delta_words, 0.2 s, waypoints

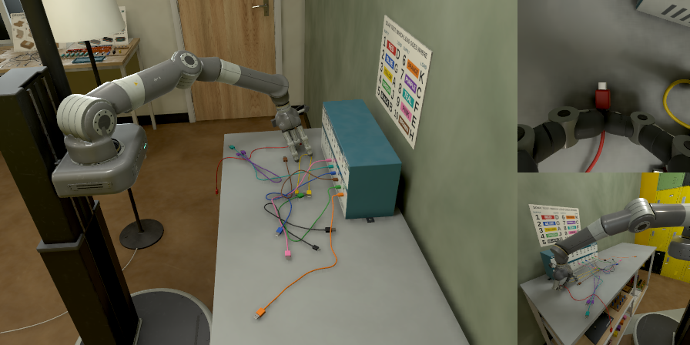R 109 877 1511, 25 97 1, 25 -6 -97, 0, tips 0 -11 159, 30 94 176, 0 8 161, -30 100 173. Base. Camera 893, -3 55 83, 100 5 0

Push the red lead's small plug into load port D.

R down 5 tipaway 2t500507495i500500500m500488493r500494503 B500500500
